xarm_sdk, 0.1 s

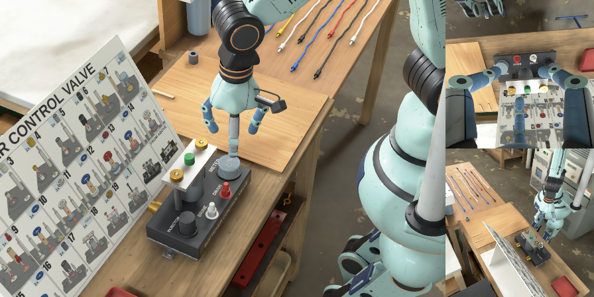R 313 267 245, 1 1 -100, 57 82 1, 69, tips 0 -43 146, 37 21 146, -37 21 146. Base. Camera -49 1047 1067, 31 -63 -71, -89 -45 1
arm.set_servo_cartesian([313.5, 266.9, 245.1, 179.4, 0.1, 145.3])
arm.set_gripper_position(415)
arm.move_thumb(0.0, -42.7, 146.4)
arm.move_index(36.9, 21.2, 146.4)
arm.move_middle(-37.1, 21.3, 146.4)
base.move(0.0, 0.0, 0.0)

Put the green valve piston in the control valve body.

arm.set_servo_cartesian([291.3, 263.9, 255.4, 179.8, -0.2, 148.0])
arm.set_gripper_position(416)
arm.move_thumb(0.0, -42.5, 146.2)
arm.move_index(37.1, 21.4, 146.2)
arm.move_middle(-36.7, 21.2, 146.3)
